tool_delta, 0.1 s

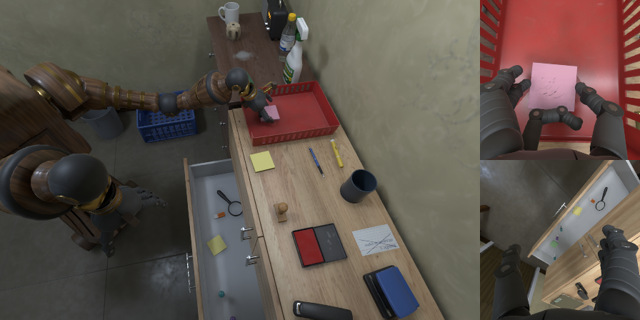R -236 563 163, 0 100 0, 55 0 83, 126, tips 0 -75 145, 23 74 147, 0 74 147, -23 74 147. L 131 740 669, 56 82 11, 18 0 -98, 72, tips 0 34 145, 23 -66 146, 0 -55 147, -23 22 97. Camera 1271, 2 86 52, 100 -2 0

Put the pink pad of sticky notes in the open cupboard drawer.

R500500500500500500500 L487500457497503503485t500495499i500500500m500510501r500500501
